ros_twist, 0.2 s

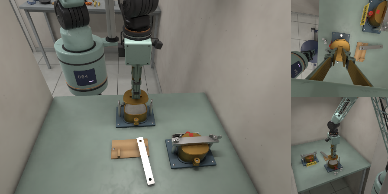R 566 210 165, 0 0 -100, 98 -21 0, 21. Base. Camera 1052 67 625, -67 26 -69, 31 95 6

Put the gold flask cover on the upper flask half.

twist: {linear: {x: -0.002, y: 0.000, z: -0.103}, angular: {x: 0.00, y: 0.00, z: 0.00}}
gripper: {position: 0.000}
cmd_vel: {linear: {x: 0.000, y: 0.000}, angular: {z: 0.00}}
